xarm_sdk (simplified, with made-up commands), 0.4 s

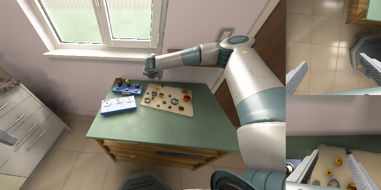R 764 -215 927, 61 -30 -73, -44 -90 0, 72. L 331 466 1025, 0 0 -100, 0 -100 0, 128. Base. Head -10 43. Camera 136 -12 1354, 72 -12 -69, -17 -99 0
right.set_servo_cartesian([764.2, -215.3, 927.0, 179.7, -42.9, -26.1])
right.set_gripper_position(477)
left.set_servo_cartesian([330.9, 466.3, 1025.3, 179.9, 0.1, 0.0])
left.set_gripper_position(850)
base.move(0.0, 0.0, 0.0)
head.move(-9.6, 43.3)

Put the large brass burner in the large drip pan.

right.set_servo_cartesian([784.0, -255.9, 849.9, 180.2, -41.2, -26.3])
left.set_servo_cartesian([331.1, 466.1, 1025.3, 180.0, 0.1, 0.0])
